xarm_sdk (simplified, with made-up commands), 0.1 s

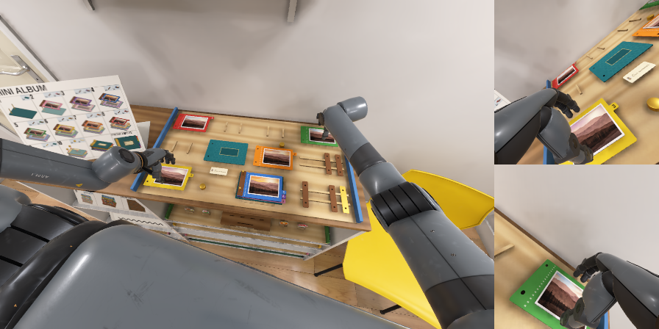R 769 -109 58, 0 0 -100, 99 17 0, 67, tips 17 5 124, 27 88 125, 6 88 125, -16 89 121. L 368 425 60, 0 0 -100, -98 -19 0, 67, tips 17 -5 124, 27 -89 125, 6 -88 125, -16 -88 121. Base. Head 19 56. Camera 117 23 645, 53 18 -83, 32 -95 0
right.set_servo_cartesian([769.3, -108.7, 58.3, -179.8, 0.1, 99.6])
right.set_gripper_position(590)
right.move_thumb(16.5, 5.1, 123.7)
right.move_index(27.3, 88.0, 124.7)
right.move_middle(5.6, 88.5, 124.7)
right.move_ring(-16.4, 88.9, 121.1)
left.set_servo_cartesian([368.2, 425.3, 60.3, 179.9, 0.1, -78.9])
left.set_gripper_position(595)
left.move_thumb(16.5, -4.7, 123.8)
left.move_index(27.4, -88.8, 125.0)
left.move_middle(5.6, -88.1, 124.6)
left.move_ring(-16.3, -88.3, 121.1)
base.move(0.0, 0.0, 0.0)
head.move(18.6, 56.2)

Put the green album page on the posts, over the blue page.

right.set_servo_cartesian([770.1, -107.4, 40.1, -179.8, 0.1, 99.6])
right.set_gripper_position(592)
right.move_thumb(16.7, 4.5, 123.8)
right.move_index(27.4, 88.0, 124.6)
right.move_middle(5.6, 88.3, 124.6)
right.move_ring(-16.5, 89.1, 121.2)
left.set_servo_cartesian([368.1, 425.1, 60.4, 179.9, 0.1, -78.9])
left.set_gripper_position(597)
left.move_thumb(16.9, -5.0, 123.8)
left.move_index(27.3, -88.5, 125.0)
left.move_middle(5.6, -88.3, 124.6)
left.move_ring(-16.5, -88.5, 121.1)
head.move(18.7, 56.1)
